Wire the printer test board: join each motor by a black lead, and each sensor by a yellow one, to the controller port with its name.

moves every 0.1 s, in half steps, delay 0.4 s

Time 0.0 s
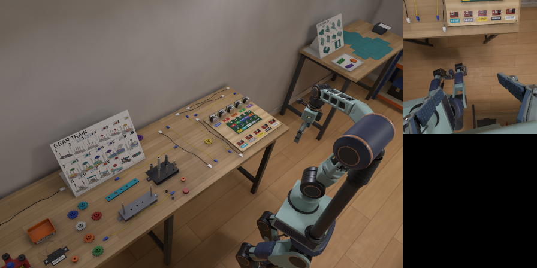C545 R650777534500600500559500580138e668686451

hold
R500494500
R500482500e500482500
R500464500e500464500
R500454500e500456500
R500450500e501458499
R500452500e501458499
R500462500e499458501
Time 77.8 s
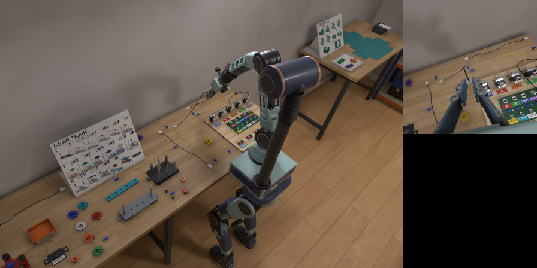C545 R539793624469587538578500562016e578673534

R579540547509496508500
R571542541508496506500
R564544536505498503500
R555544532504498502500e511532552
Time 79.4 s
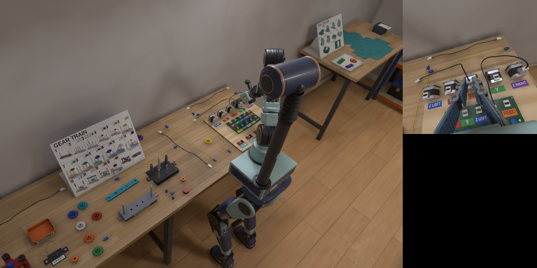C545 R581822645460579546575500566016e595691570

R500500500
hold
hold
hold
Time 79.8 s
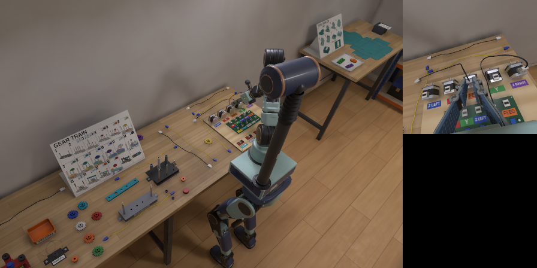C545 R581822645460579546575500566016e596691570

hold
hold
hold
hold
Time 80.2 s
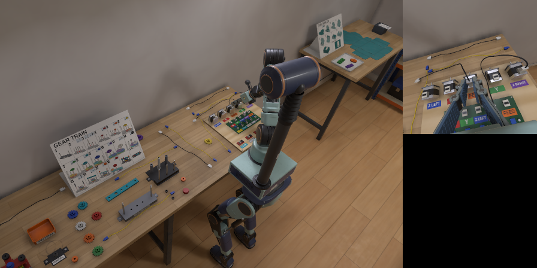C545 R581822645460579546575500566016e596691570

hold
R500508500499498501500
R500516500
R499516501
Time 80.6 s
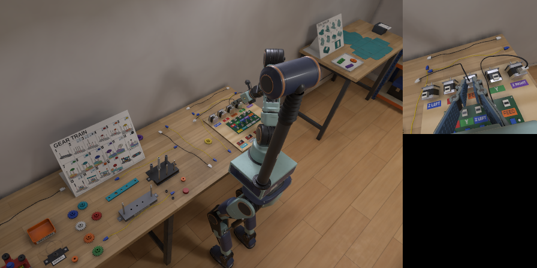C545 R581822645460579546575500566016e596691570

R499512501
R500508500
R500508500
R500508500
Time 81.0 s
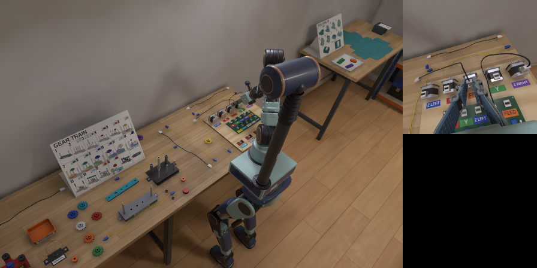C545 R581825645459579545575501567016e596693572

R500508500
R501510499
R500514500
hold
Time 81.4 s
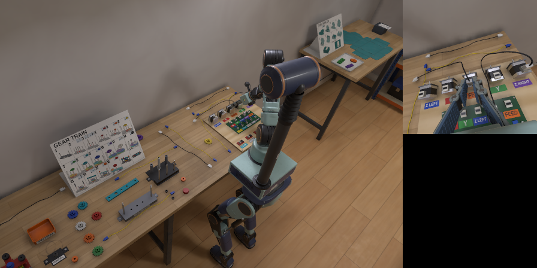C545 R581827645459579545575501567016e596694573

hold
hold
hold
R499504501
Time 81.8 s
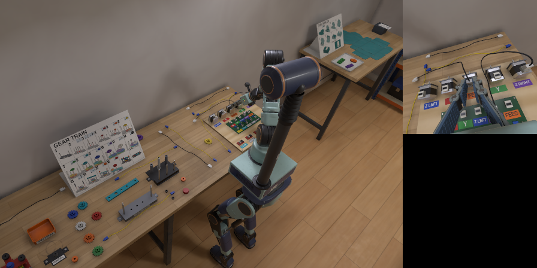C545 R581827645459579546575500567016e596694574

R497494503499500499500
hold
R499498501
R499504501
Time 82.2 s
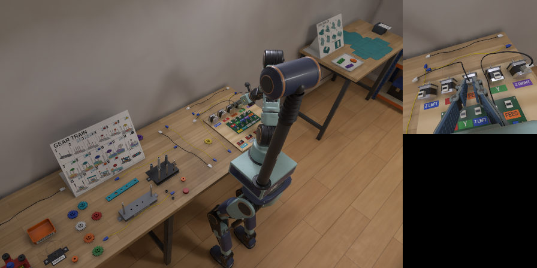C545 R581827645459579545575501567016e596694573

R499506501
R501508499
R501510499
R501510499
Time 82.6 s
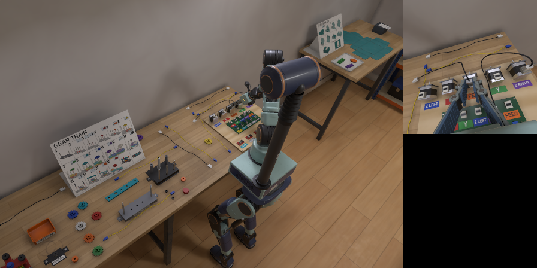C545 R581826646459579545575500567016e596694573

R501510499
hold
hold
hold
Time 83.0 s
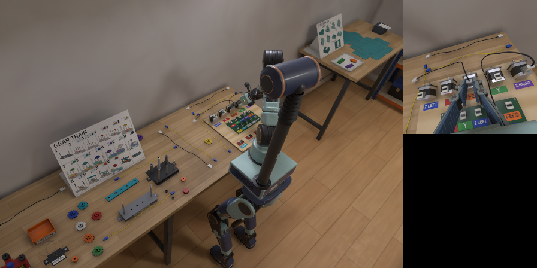C545 R581827646459579546574500567016e596695574

R500504500
R500500500500500500510
R500500500501500501506
hold
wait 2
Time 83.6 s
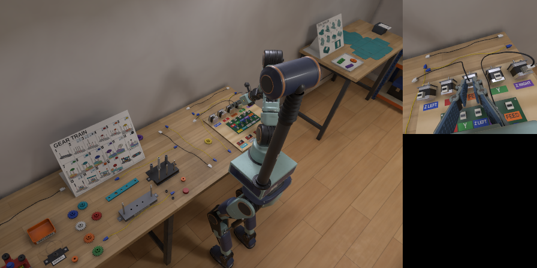C545 R581827646459579546574500567016e596695574

R501498499
R503496497
hold
hold
R500500500500500500478
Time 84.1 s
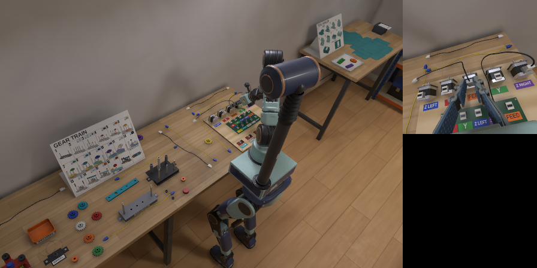C545 R581827646458578546574500567022e596695574

hold
hold
hold
hold
